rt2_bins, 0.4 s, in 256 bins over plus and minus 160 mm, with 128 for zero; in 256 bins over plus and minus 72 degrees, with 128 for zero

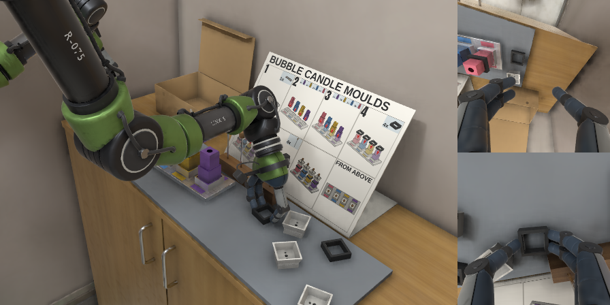R 523 -288 30, 0 0 -100, 29 96 0, 41, tips 0 -29 145, 12 29 146, -12 29 146. L 505 251 190, 30 -2 -96, -2 100 -3, 59, tips 0 39 146, 12 -37 146, -12 -37 147. Base. Camera -136 -716 678, 65 54 -54, 65 -76 3

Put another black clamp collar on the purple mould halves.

0 128 132 145 128 128 133 205 128 127 129 128 128 128 128 127 128 144 93 52 131 149 119 136 128 128 128 128 128 128 128 128 128 128 128 128
